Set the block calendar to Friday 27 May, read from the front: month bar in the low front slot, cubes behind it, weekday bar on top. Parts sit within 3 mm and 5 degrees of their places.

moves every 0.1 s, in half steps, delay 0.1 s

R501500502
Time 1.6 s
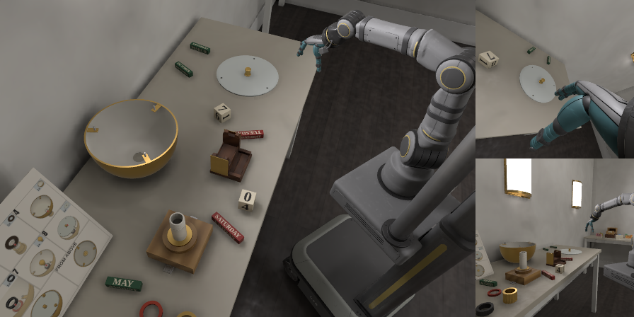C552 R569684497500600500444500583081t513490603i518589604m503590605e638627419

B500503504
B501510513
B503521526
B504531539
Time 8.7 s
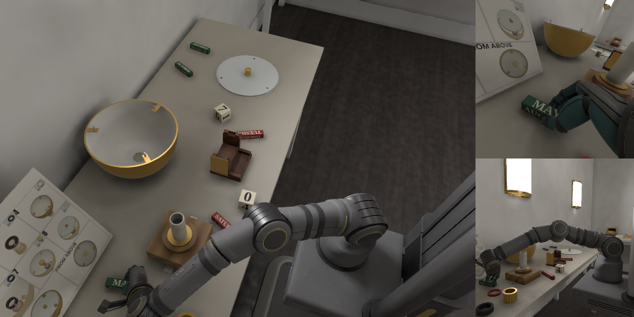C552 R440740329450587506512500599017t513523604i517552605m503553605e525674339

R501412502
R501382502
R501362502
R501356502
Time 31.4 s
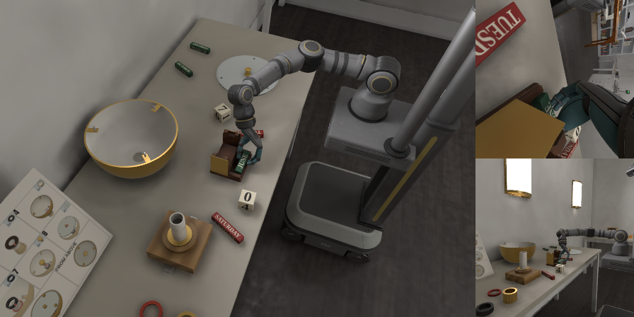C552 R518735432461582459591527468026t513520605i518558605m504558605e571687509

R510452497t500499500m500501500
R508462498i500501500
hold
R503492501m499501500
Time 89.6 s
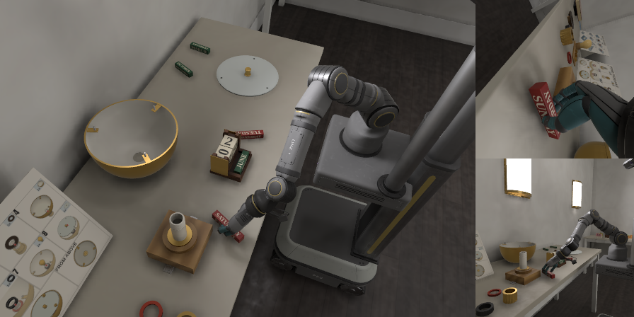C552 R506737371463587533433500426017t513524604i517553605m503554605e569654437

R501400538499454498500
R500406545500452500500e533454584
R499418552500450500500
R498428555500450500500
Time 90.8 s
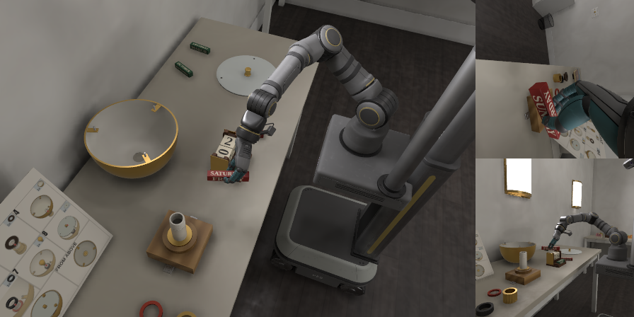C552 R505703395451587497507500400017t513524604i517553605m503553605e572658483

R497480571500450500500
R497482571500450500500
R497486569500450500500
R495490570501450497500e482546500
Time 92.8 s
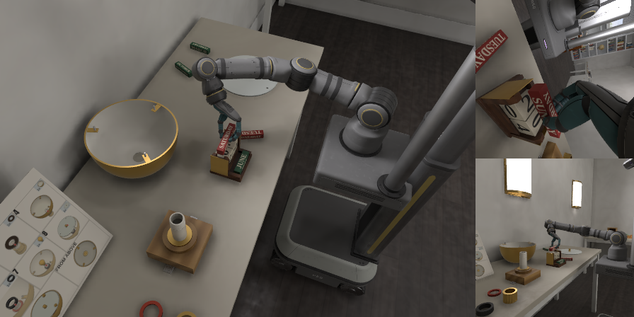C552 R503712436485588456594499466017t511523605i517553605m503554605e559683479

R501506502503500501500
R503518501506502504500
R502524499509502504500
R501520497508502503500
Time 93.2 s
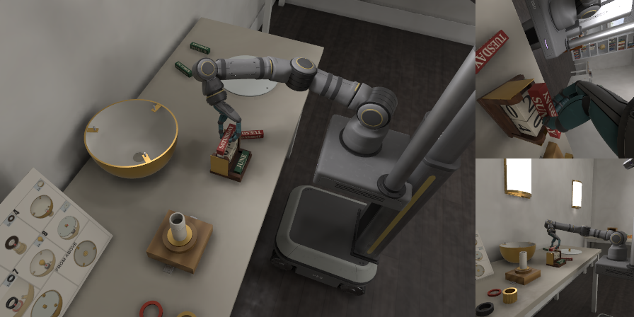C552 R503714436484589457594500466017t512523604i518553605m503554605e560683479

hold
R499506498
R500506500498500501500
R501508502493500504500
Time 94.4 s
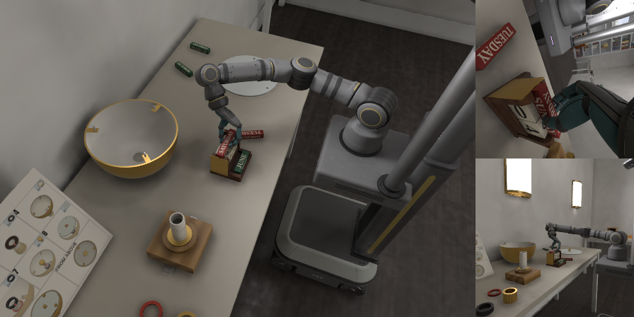C552 R503719435481587454594503465017t512523604i518553605m503554605e561686484

hold
Rt501507499i500496499m500498500
Rt501500500i500499500m500499500
Rt500499500i500501500m500501500
Rt500499500i500502500m500502500
R501492502t500499500i500503500m500503500e500504500
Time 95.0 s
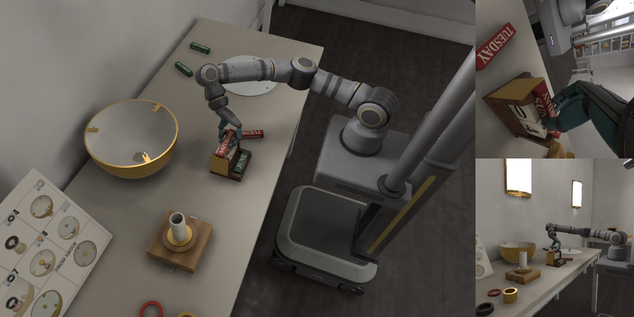C552 R503719435481587454594503465020t512521605i518554605m503554605e561686484

R501482502t500498500i500503500m500503500
R501466502t500492500i500508500m500508500
R503452501i500509500m500509500
R517442503
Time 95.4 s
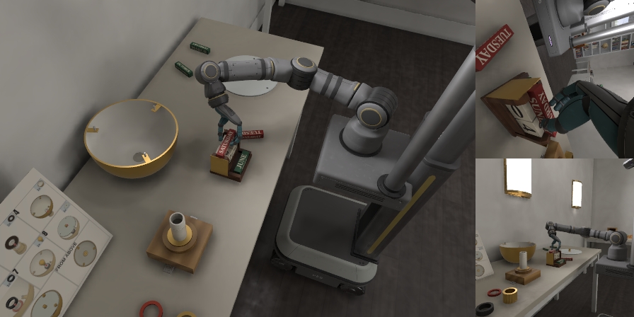C552 R503715436481587454594503465031t512517605i518560605m503560605e561686483

R535440507
R547440510
R555438511
R561438510e539462546
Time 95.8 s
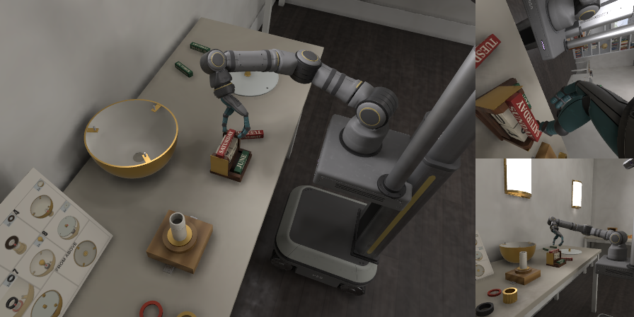C552 R508706436480587454594503465039t512513605i518565605m503565605e564681487

R562440512e539462543
R547456508e531474531
R527476504
hold
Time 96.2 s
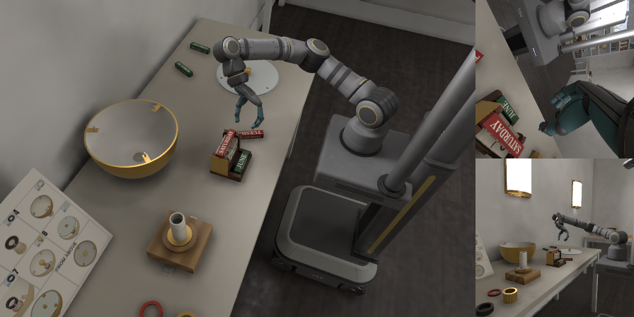C552 R517697438480587455594503465040t512513605i518565605m503566605e570676494

hold
hold
R482512500t501501500i500499500m500499500
R462530496499500498500
R435554490498498496500
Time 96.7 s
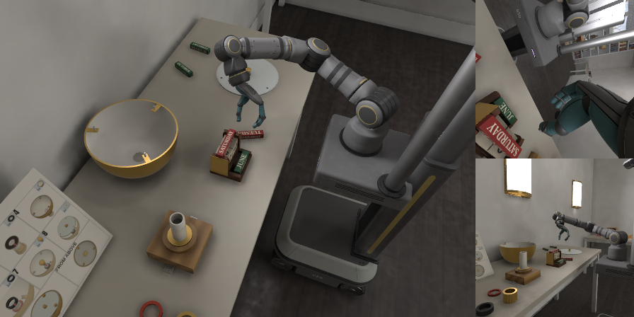C552 R517697438480587454594503465039t512513605i518565605m503565605e570676494

R420572488498498496500
R429574488498498496500
R450566494
R474542497
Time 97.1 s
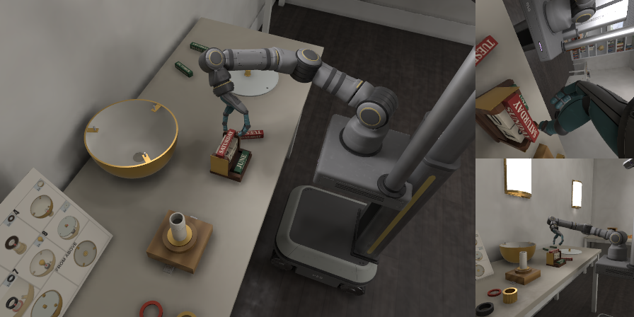C552 R506707436483587453594500466038t513514605i518564605m503565605e562680484

hold
R496506502
hold
hold
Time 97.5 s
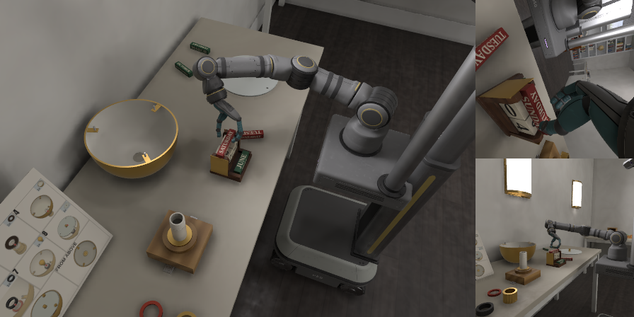C552 R503712436484587453594500466038t513514605i518564605m503565605e560682480

hold
R500512500t500505500i500495500m500495500
R499526498498500501500
R500534500t500506500i500495500m500495500
R500530500t500505500i500495500m500495500
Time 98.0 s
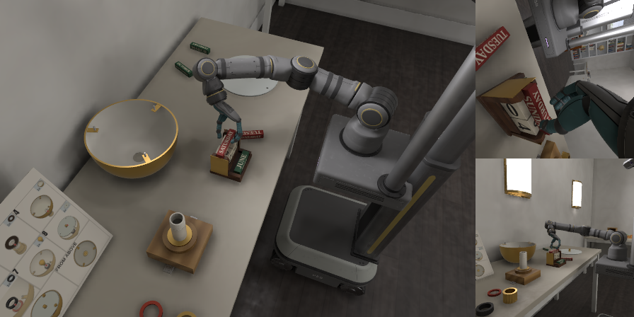C552 R502714435483587453594500466031t513517605i518561605m503561605e560683480

R501520502t500505500i500495500m500495500
Rt500505500i500495500m500495500
R501504502t500505500i500495500m500495500
Rt500502500i500499500m500499500
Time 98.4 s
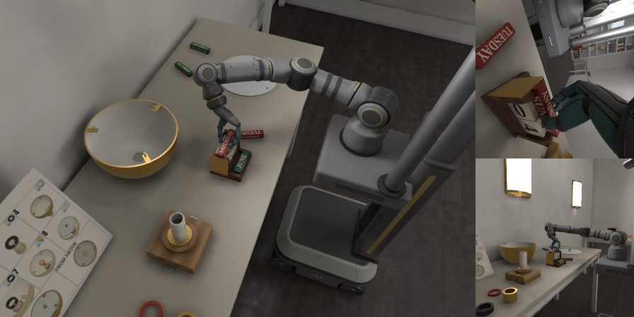C552 R502718435483586452594500466021t513523605i518556606m503556605e560685481

Rt500507498i500496499m501498499
Rt501512496i500493497m501497498
Rt501515495i500491497m500495498
Rt502514496
Ri499491497m500495498
R501498502
R501494502
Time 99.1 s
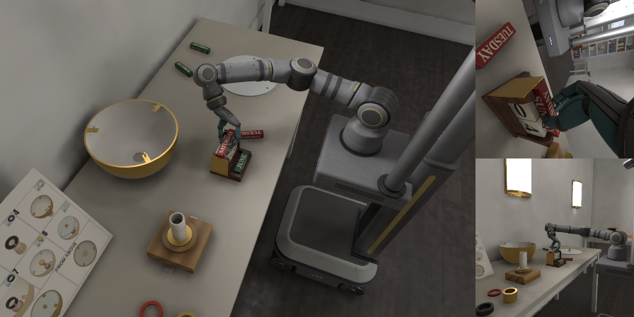C552 R502718435483586452594500466017t513525604i518554605m503555605e560685481

R501490502
R500482500
R502472499500502500500
R504458496500504500500
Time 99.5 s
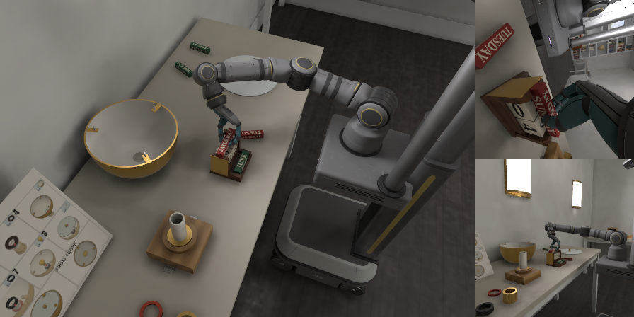C552 R502717435483586452594500466017t513524605i517554605m503554605e560684481

R512448487500508500500e511484513
R531452460500520500500e522488540
R556466429500532500500
R575494409500540500500
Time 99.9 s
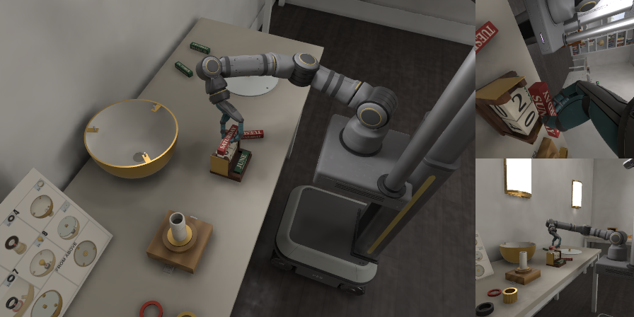C552 R505709431480586454591500460017t513524605i517554605m503554605e562682483

R582524401499542498500
R579556404497542499500
R574578411497540499500
R563598426497536499500
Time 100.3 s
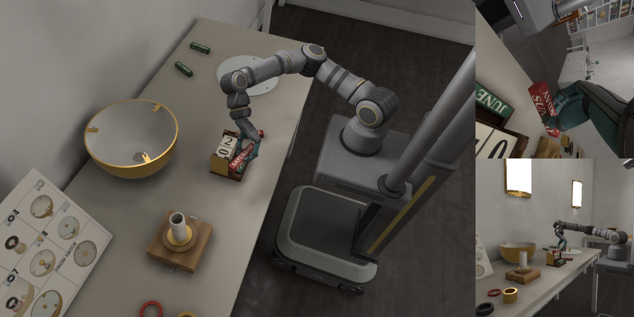C552 R517714416469587461579501439017t513524605i517554605m503554605e569681495

R550610439497532499500e516524523
R533608459498526501500e506530513
R521594476498520501500
R513570489
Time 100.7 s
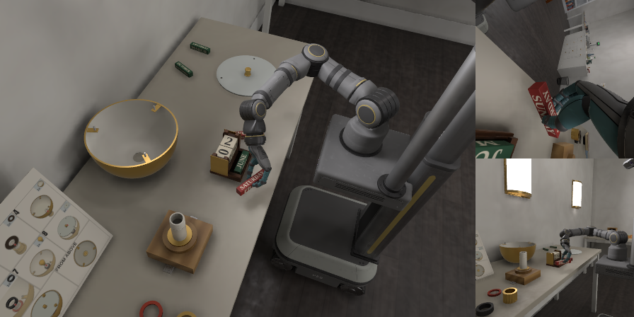C552 R524731406463586466567500426017t513524605i517554605m503554605e572684499

R505546497
R502528499
R500516500
hold
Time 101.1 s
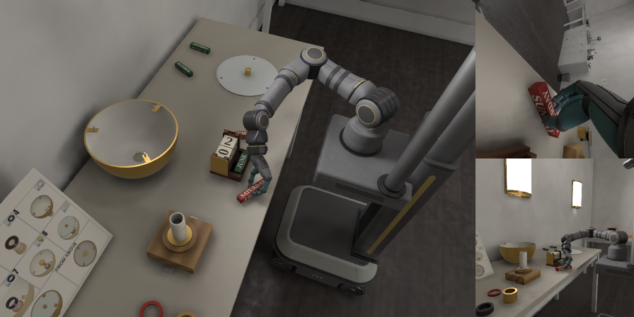C552 R525740405461586467565500424017t513524605i517554605m503554605e572688500

hold
hold
hold
R501502502t500511497i500493498m500497499
Rt500504499i500498500m500499500
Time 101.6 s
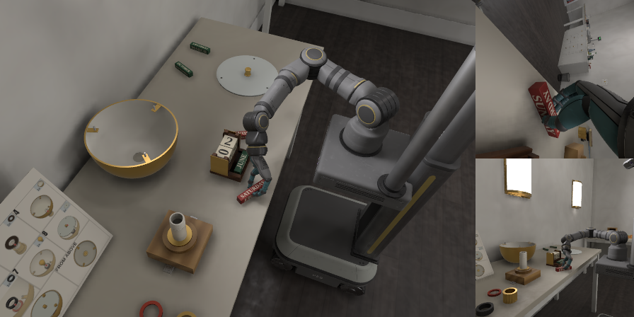C552 R525740405461586467565500424017t513524605i517554605m503554605e572688500

Rt500499500i500501500m500501500
R498498501t501499500i500501500m500501500
R498492501t501498500i500502500m500502500
R500480500t501498500i500502500m500502500
R501464502t500494500i500505500m500506500
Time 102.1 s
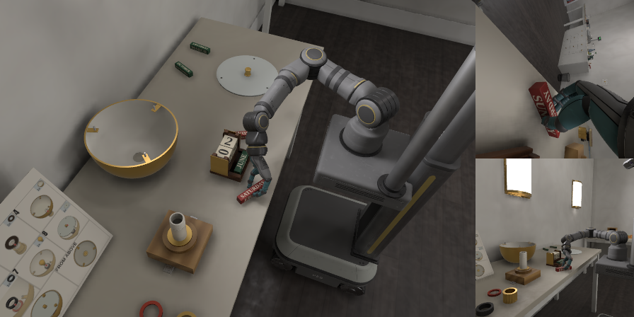C552 R525740405461586467565500424021t513522605i517556605m503556605e572688500

R501448502t500489500i500511500m500511500
R501440502t499485500i500516500m500515500
R500442500t500484500i500516500m500515500
R500458500t500489500i500510500
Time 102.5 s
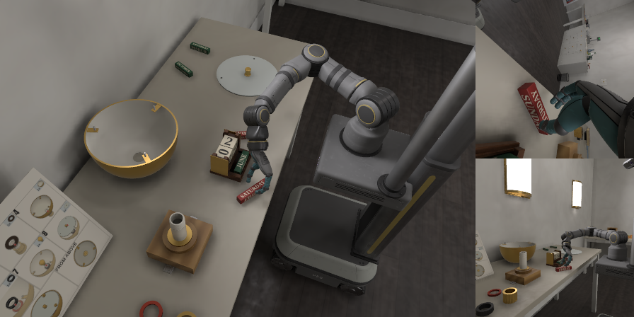C552 R525733405461586468565500424042t513513605i517567605m503567605e573684500

hold
hold
hold
hold
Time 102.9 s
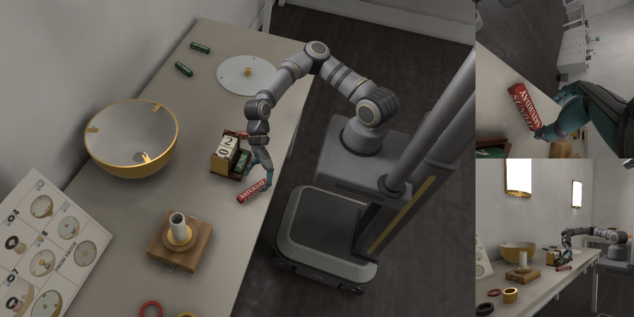C552 R525728405461586467565500424062t513502605i517576606m503577605e573682500

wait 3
R500500500
hold
hold
B498502500
R501500502 B490509500
B478518500
B468527501
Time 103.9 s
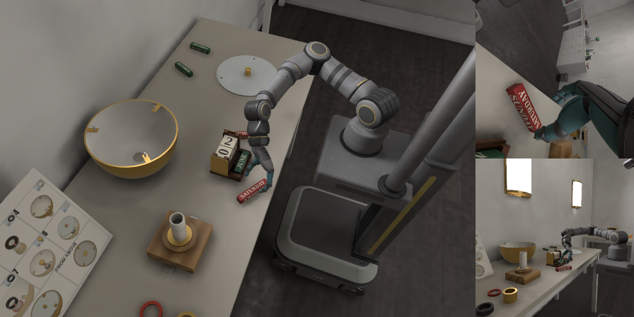C552 R526728402461586467565500424063t513502605i517577606m503577605e576682495

B461533501
B456537501
B454539501
B456537501
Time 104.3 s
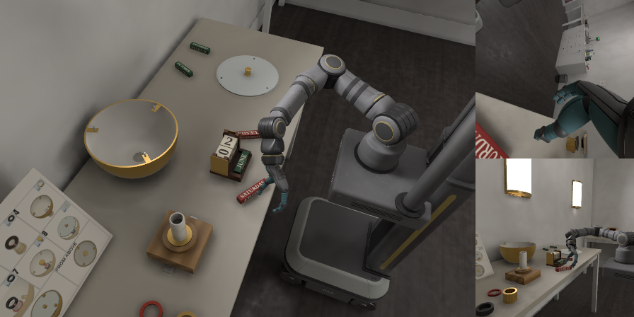C552 R537728385461586467565500424063t513502605i517577606m503577605e585682479

B461533501
B469526500
B479518500
B491508500
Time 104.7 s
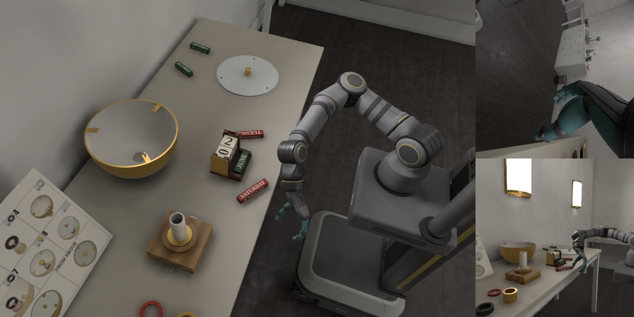C552 R549728364461586467565500424063t513502605i517577606m503577605e597682458

hold
hold
hold
hold
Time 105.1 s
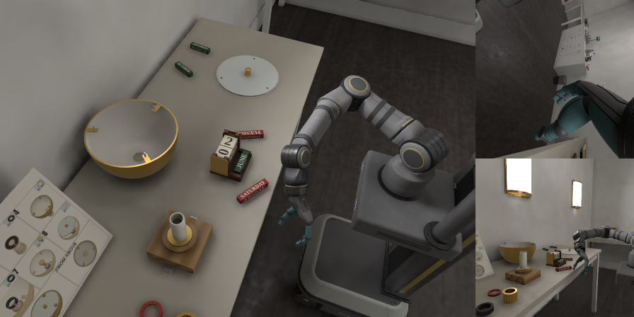C552 R549728363461586467565500424063t513502605i517577606m503577605e597682458

hold
R496496509501508497500
R489494519504516496500
R482490531506528490500
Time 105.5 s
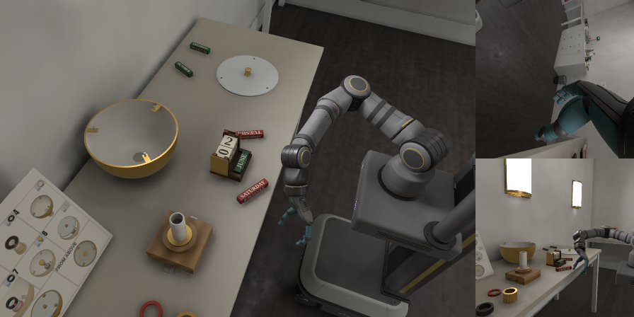C552 R549728363461586468564500423063t513502605i517577606m503577605e597682458

R477486538507536487500
R473484545508542485500
R471484546508544485500
R471484546508544485500
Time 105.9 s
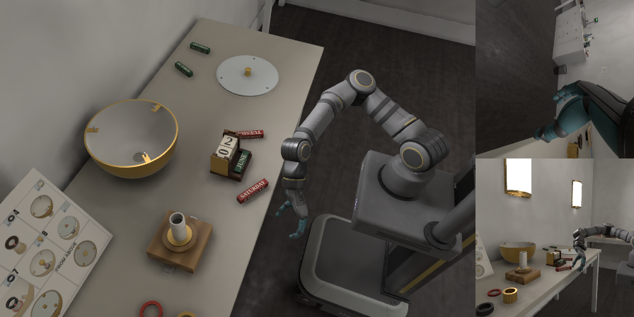C552 R545726370463591480546500411063t513502605i517577606m503577605e601675459

R471484546507546483500
R471484546504546482500
R471484548504546482500
R470486547503544483500
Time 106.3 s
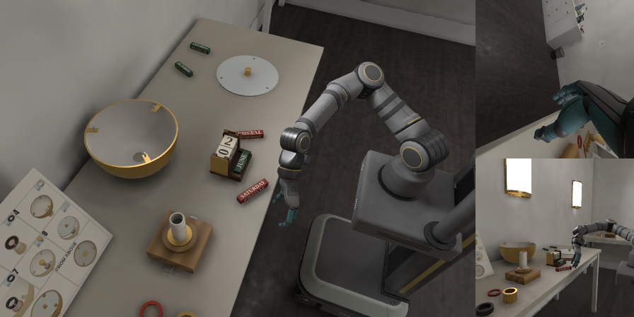C552 R541724377467594491525500403063t513502605i517577606m503577605e604670459

R470486547503544483500
R470486547500546482500
R472486547498546483500
R472486547497546481500e513482498
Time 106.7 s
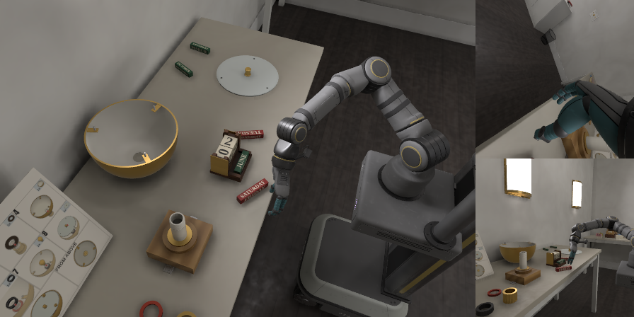C552 R537722385476597500499500400063t513502605i517577606m503577605e606664458

R471484548497544481500
R471486548496544482500
R471486548494544483500
R471488548494546483500
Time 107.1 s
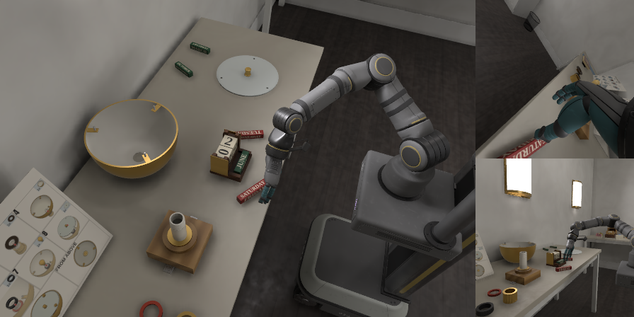C552 R532719394489599503470500405063t513502605i517577606m503577605e609661458

R471486548492546484500
R471488548492546484500
R471488548490544485500
R471488548491544487500
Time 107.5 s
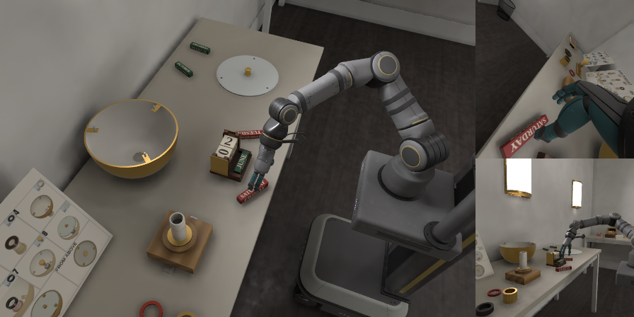C552 R528718400498600501449499414063t513502605i517577606m503577605e610659457

R471488548489544487500
R471488550487546488500
R471488550487546488500
R474490551486546489500
